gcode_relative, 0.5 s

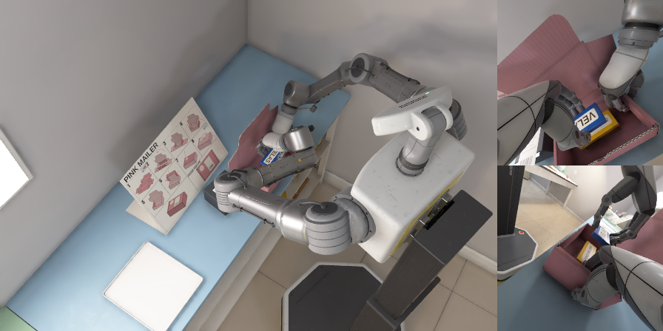R 600 -157 804, -2 7 -100, -30 95 8, 5, tips 16 37 134, 25 58 135, 6 57 135, -11 56 132. L 554 -59 896, -1 0 -100, -97 -22 1, 39, tips 14 -23 134, 25 -77 135, 6 -78 135, -11 -76 131. Base. Camera -158 733 2527, 38 -36 -85, -68 -74 1

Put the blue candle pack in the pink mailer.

T1 G91 G1 X-0.1 Y0.3 Z0.1 A0.0 B0.0 C0.0 S0.0
T2 G91 G1 X0.4 Y1.9 Z-0.7 A0.0 B0.0 C0.0 S24.2
